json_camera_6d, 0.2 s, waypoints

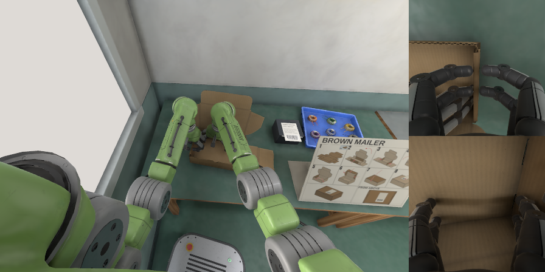R 42 34 866, -12 49 86, -96 -26 2, 126, tips 18 -75 146, 18 71 148, -18 72 148, -18 -74 147. L -57 53 800, 5 60 80, -98 -15 17, 10, tips 19 13 128, 18 -13 126, -18 -14 126, -18 12 128. Base. Camera 1524, 0 -59 -80
{"right": {"position": [0.042, 0.034, 0.866], "rotation": [-0.235, 0.828, -0.508, -0.965, -0.264, 0.017], "gripper": 0.126, "thumb": [0.018, -0.075, 0.146], "index": [0.018, 0.071, 0.148], "middle": [-0.018, 0.072, 0.148], "ring": [-0.018, -0.074, 0.147]}, "left": {"position": [-0.057, 0.053, 0.800], "rotation": [-0.216, 0.790, -0.574, -0.975, -0.146, 0.167], "gripper": 0.010, "thumb": [0.019, 0.013, 0.128], "index": [0.018, -0.013, 0.126], "middle": [-0.018, -0.014, 0.126], "ring": [-0.018, 0.012, 0.128]}, "base": [0.000, 0.000, 0.000]}

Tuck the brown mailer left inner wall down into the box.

{"right": {"position": [0.041, 0.042, 0.872], "rotation": [-0.232, 0.829, -0.508, -0.962, -0.274, -0.008], "gripper": 0.126, "thumb": [0.018, -0.079, 0.144], "index": [0.018, 0.085, 0.142], "middle": [-0.018, 0.082, 0.143], "ring": [-0.018, -0.073, 0.147]}, "left": {"position": [-0.037, 0.057, 0.779], "rotation": [-0.217, 0.786, -0.579, -0.973, -0.124, 0.195], "gripper": 0.002, "thumb": [0.018, 0.008, 0.129], "index": [0.018, -0.013, 0.128], "middle": [-0.018, -0.013, 0.128], "ring": [-0.018, 0.007, 0.129]}, "base": [0.000, 0.000, 0.001]}
